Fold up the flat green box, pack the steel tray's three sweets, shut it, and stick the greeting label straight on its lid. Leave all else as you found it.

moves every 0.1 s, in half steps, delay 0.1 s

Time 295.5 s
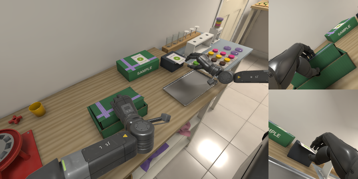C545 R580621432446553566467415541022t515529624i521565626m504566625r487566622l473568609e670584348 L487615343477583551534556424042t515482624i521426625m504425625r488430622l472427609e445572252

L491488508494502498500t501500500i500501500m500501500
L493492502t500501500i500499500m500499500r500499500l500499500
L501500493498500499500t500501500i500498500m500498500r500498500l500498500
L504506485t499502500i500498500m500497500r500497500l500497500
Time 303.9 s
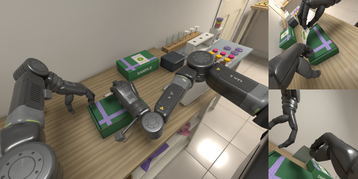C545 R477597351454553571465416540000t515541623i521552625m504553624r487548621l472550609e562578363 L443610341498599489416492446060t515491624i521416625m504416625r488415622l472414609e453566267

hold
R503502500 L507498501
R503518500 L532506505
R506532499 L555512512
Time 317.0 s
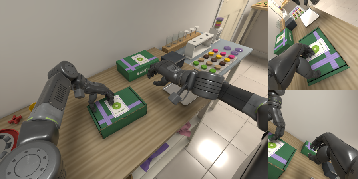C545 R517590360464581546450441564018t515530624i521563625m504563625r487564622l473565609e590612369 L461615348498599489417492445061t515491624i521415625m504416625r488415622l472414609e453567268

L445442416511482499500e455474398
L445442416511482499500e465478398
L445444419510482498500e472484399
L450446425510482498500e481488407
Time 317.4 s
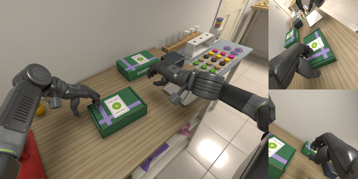C545 R517590359464581546450441564018t515530624i521563625m504563625r487564622l473565609e589612369 L450604333499600497424497435061t515491624i521415625m504415625r488415622l472414609e445562249

L470466452506488499500
L490486481
hold
hold
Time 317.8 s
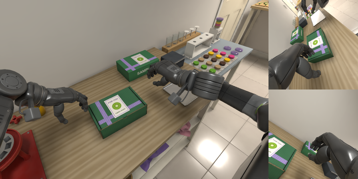C545 R517590360464581546450441564018t515530624i521563625m504563625r487564622l473565609e590612369 L444598324500600500429500429061t515491624i521415625m504415625r488415622l472414609e443560236

hold
hold
hold
R503496497
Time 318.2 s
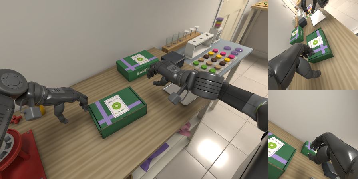C545 R517590360464581546450441564018t515530624i521563625m504563625r487564622l473565609e590612369 L444598325500600500429500429061t515491624i521415625m504415625r488415622l472414609e443560236

R503496497
hold
hold
hold
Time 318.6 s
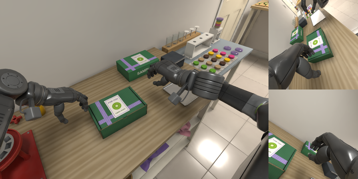C545 R517589359464581546450441564018t515530624i521563625m504563625r487564622l473565609e589611369 L444598325500600500429500429061t515491624i521415625m504415625r488415622l472414609e443560236

hold
hold
hold
hold
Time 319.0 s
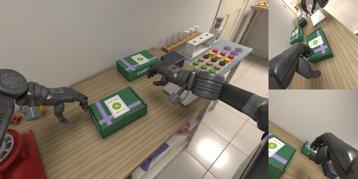C545 R517589359464581546450441564018t515530624i521563625m504563625r487564622l473565609e589611369 L444598325500600500429500429061t515491624i521415625m504415625r488415622l472414609e443560236

hold
hold
hold
hold
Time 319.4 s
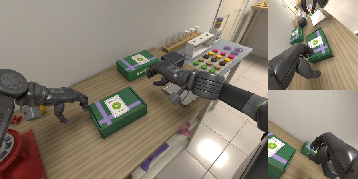C545 R517589359464581546450441564018t515530624i521563625m504563625r487564622l473565609e589611369 L444598325500600500429500429061t515491624i521415625m504415625r488415622l472414609e443560236

done
